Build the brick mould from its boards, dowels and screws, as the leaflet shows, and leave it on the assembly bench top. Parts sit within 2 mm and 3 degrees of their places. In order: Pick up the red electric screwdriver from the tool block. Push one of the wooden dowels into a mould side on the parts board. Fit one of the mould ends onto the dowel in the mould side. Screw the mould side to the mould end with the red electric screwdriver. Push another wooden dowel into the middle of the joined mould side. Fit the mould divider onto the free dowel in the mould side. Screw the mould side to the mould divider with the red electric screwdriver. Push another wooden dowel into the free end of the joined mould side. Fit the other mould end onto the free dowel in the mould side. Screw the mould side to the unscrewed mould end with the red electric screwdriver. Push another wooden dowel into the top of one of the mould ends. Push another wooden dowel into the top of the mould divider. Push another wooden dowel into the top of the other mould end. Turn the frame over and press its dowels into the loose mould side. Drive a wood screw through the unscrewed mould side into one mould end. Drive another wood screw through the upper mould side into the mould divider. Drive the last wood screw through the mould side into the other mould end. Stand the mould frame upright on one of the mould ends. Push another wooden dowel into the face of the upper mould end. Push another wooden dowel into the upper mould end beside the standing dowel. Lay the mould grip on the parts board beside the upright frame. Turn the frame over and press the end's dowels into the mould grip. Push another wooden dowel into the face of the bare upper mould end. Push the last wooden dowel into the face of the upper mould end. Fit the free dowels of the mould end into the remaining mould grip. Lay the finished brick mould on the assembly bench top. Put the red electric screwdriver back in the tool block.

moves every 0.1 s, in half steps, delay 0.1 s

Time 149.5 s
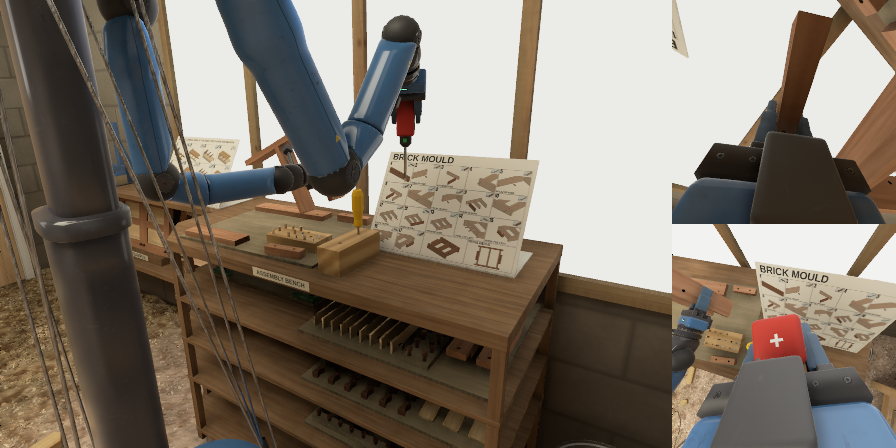C518 R543524517517575564597500475046e495540440 L487559588558503581429550549022e391549488

R543512444500514500500 L456442503486500481500
R540510447500512500500 L456446505486502479500
R540510447500512498500 L457452509485500476500
R540510447502514498500 L457456511483500476500
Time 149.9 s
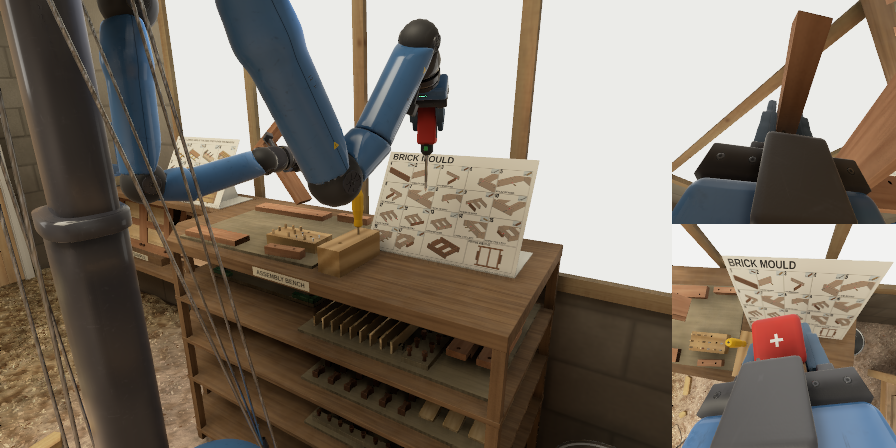C518 R552527505524574563594499466046e495541433 L477548589559503581441570540022e387549483

R540510449502514498500 L458458513481500473500
R540510447502512500500 L457466517478500469500
R541510445502512500500 L458472522475500466500
R541512445502514498500 L458474526474500461500
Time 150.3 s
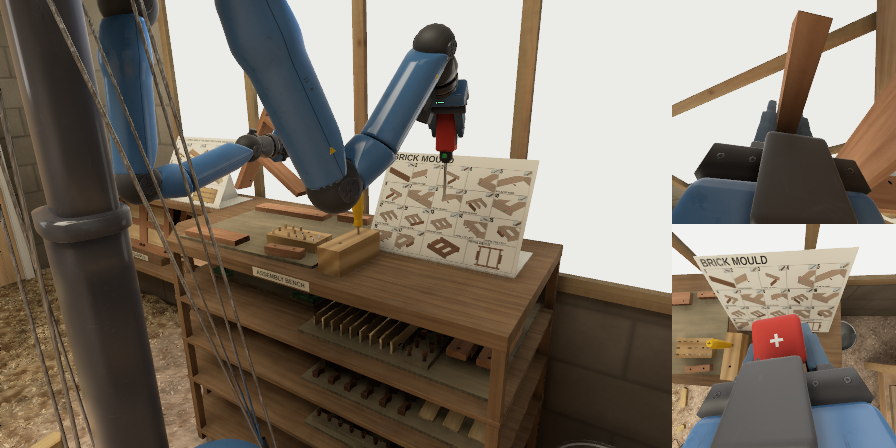C518 R562530494530573561590500457046e495543428 L468541593560503580462589525022e387549481

R549514437502516498500 L450470530467502454500
R557514426502518498500 L444468533461502446500
R543510444502514498500 L458474524473500463500
R516504475 L482486508492498488500
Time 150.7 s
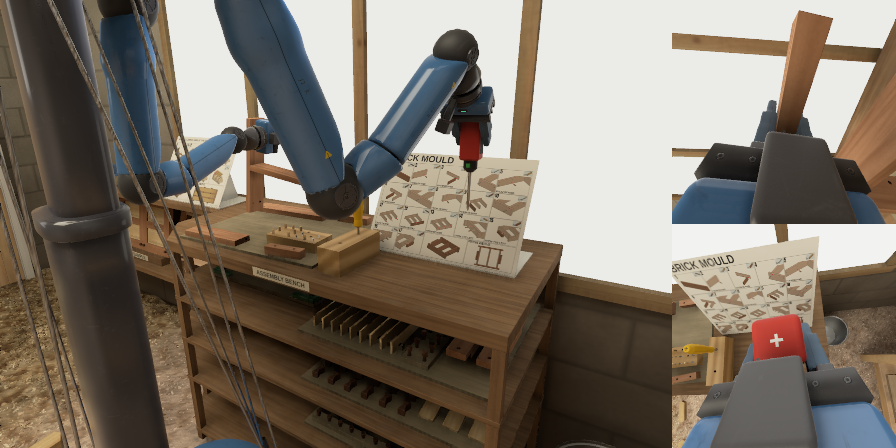C518 R573533481538572559584500446046e495544422 L458535600562502578499600498022e390549482

hold
hold
hold
R498496500
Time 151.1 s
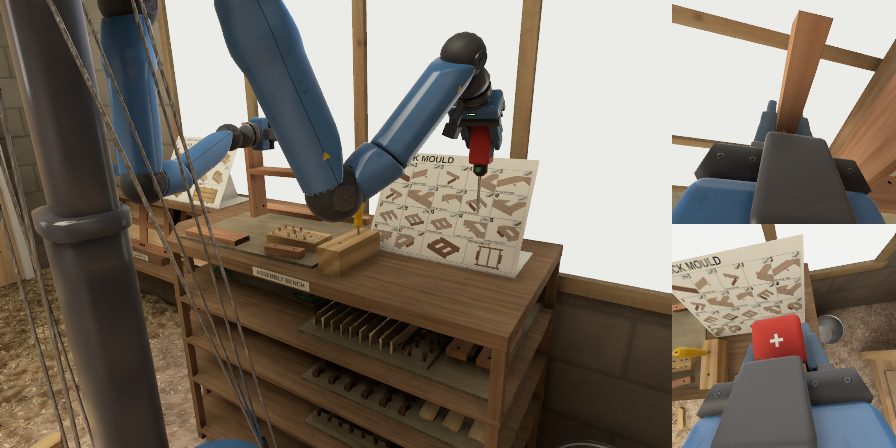C518 R574534479539572558584500445046e495544422 L457534600561502579501600497022e390549482

hold
R498496498
hold
hold
R518502473500506498500 L470482516479502473500
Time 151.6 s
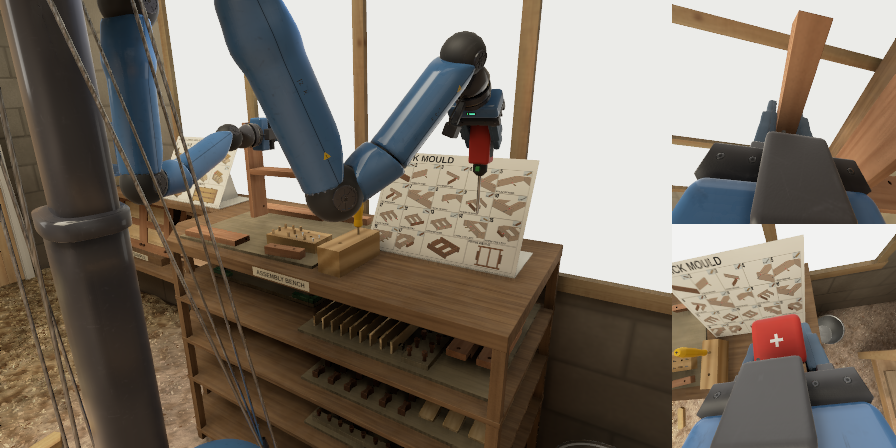C518 R574533479539572558584500445046e495544422 L457534600561502579501600497022e390549482

R535508452502510498500 L443466535455504443500
R525506462 L432458540449502436500
R507500485500504500500 L432460540450502438500
R498498498500502500500 L434462541449502436500
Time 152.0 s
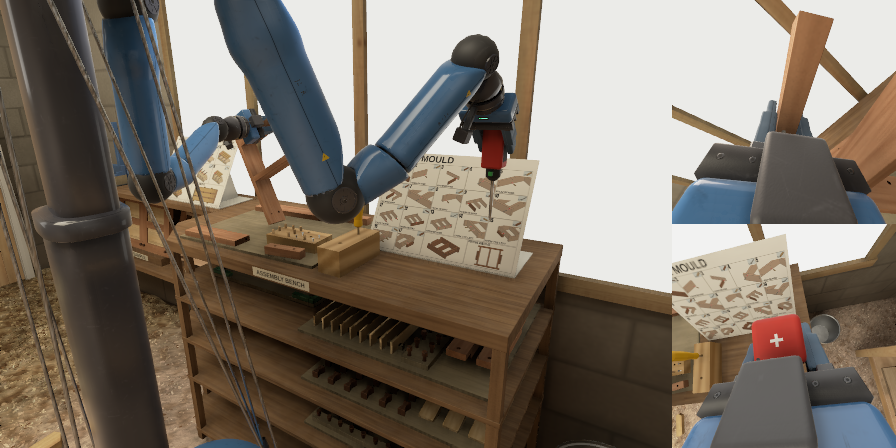C518 R579535473542571557581500441046e496544420 L443527608565502576545580460022e393549488

L433462543447502435500
L433462543447502435500
R498496498 L434460541447502435500
L434460541444502437500
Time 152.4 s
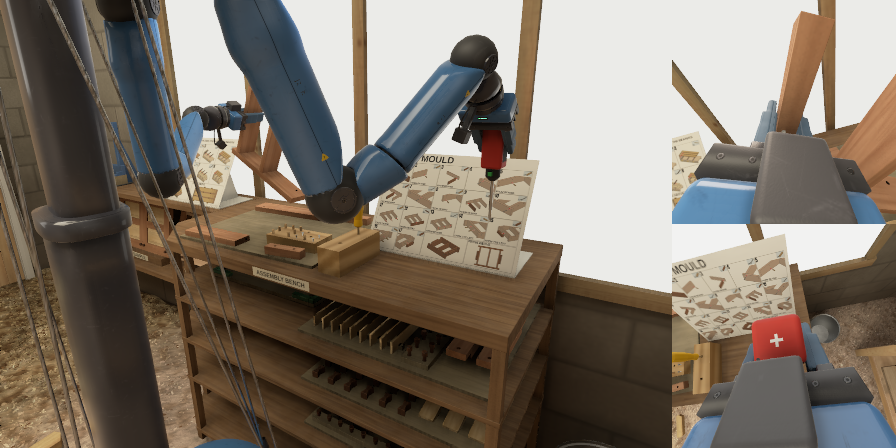C518 R579535473542571557581500441046e495544420 L429520618567501574571527435022e393549500

L434464541444502437500
L434484539449502444500
L439512536458502456500
L456550525482502480500
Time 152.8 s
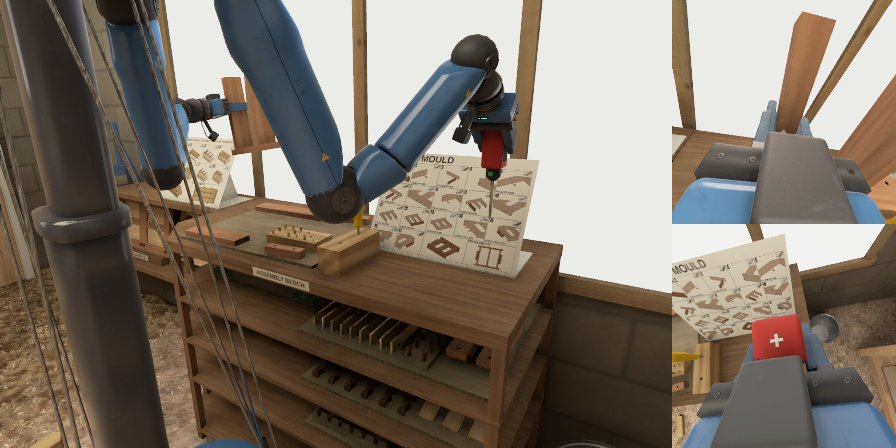C518 R579535473542571557581500441046e495544420 L415517626570500572569472433022e389547511

L470586514502502502500
L477602509510502512500
L477600509510502512500
L479600510510502510500
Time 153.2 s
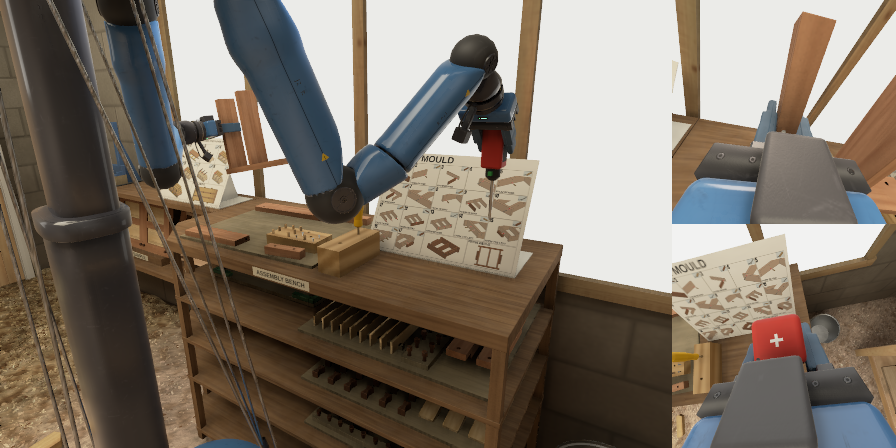C518 R579535473542571557581500441046e495544420 L409538630571501570569483430022e387547511

L477600511510502510500
L475600511508502510500
L477598509508502510500
L482590506506502510500
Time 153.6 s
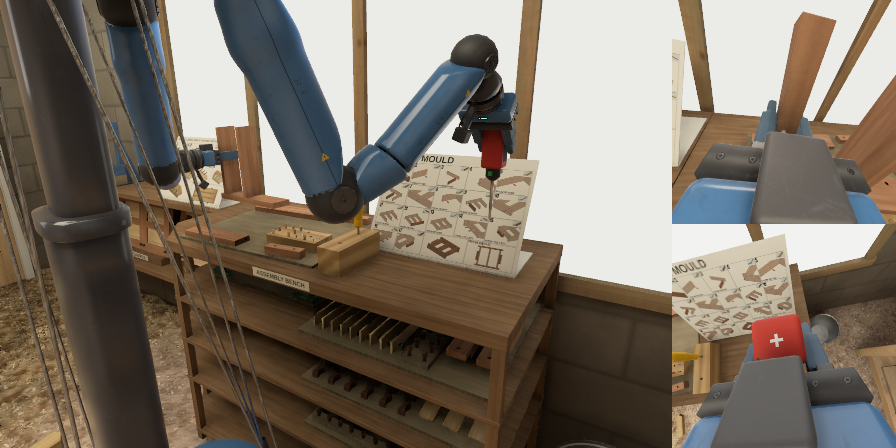C518 R579535473542571557581500441046e495544420 L404561632572500569569497428022e385545516

L487578505503502507500
L493560503500502502500
L496542499
L498528498
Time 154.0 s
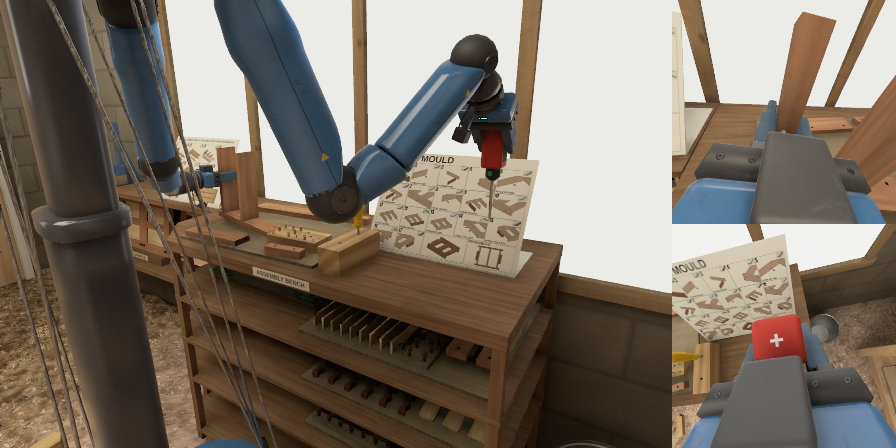C518 R579535473542571557581500441046e495544420 L402575633573501569569501427022e382542523

L501520496
hold
hold
hold
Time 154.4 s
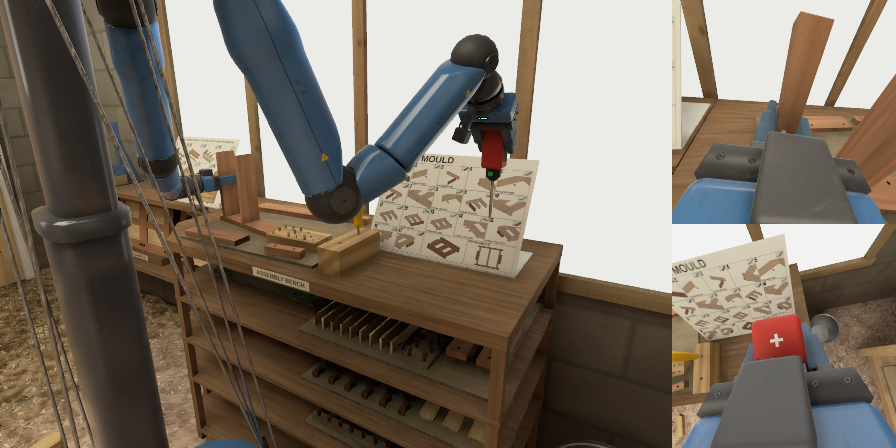C518 R579535473542571557581500441046e495544420 L402577633573500569569500427022e382542525

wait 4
R500498502
hold
hold
hold
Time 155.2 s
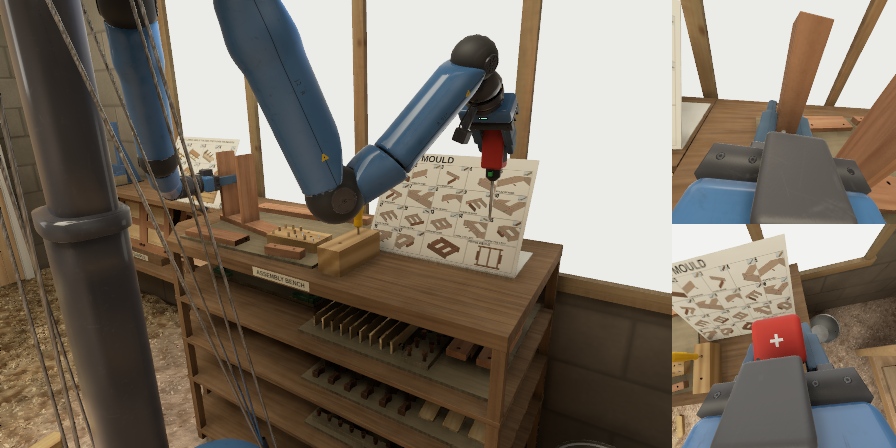C518 R579535473542571557581500441046e495544420 L402577633573500569569500427022e382542525

R520498521 L500510498498500500528
R542498540500498500500
R559498556500496500500
R568498566500496500500 L498510498
